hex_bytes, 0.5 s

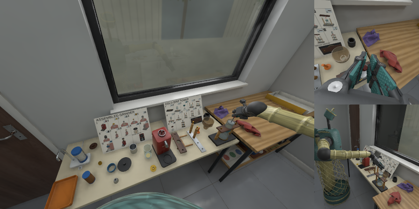R 603 541 599, 21 74 64, 95 0 -31, 13. Base. Camera 839, 0 60 80, 100 0 0

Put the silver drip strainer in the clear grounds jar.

791803876800800800EE8800800800
